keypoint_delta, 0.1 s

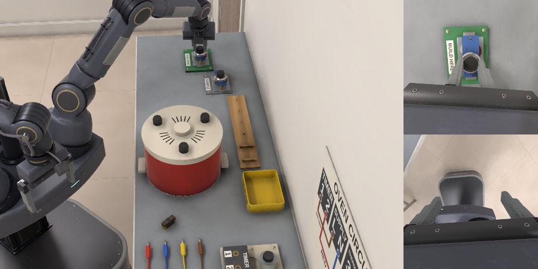R -364 981 864, 0 100 0, -63 0 -78, 110. L -8 1093 1660, 2 94 35, 100 -1 -4, 25. Base. Camera 1164, 0 68 74, 100 0 0

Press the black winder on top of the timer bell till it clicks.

R500500500500500500500500500 L500511500491502498508501497 B500500500
